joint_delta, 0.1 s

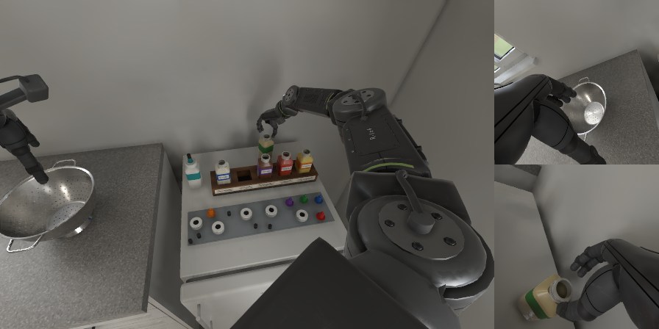R joints 77 62 -108 43 139 -37 -50, 570 -567 145, 0 0 -100, 99 15 0, 45, tips 12 10 104, 20 68 105, 5 68 106, -9 34 55, -18 33 50. L joints 135 23 -116 107 -90 66 -98, 510 31 447, 0 0 -100, -100 0 0, 81, tips 13 10 103, 18 -89 104, 3 -90 105, -11 -90 102, -24 -88 86. Torso joints 872. Base. Head -42 47. Camera 114 -55 692, 51 -45 -73, -67 -75 0

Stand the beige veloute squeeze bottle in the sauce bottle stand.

R462482524468523503469490t501504500i500496500m500495500r500500500l500500500 B500500500 E500499
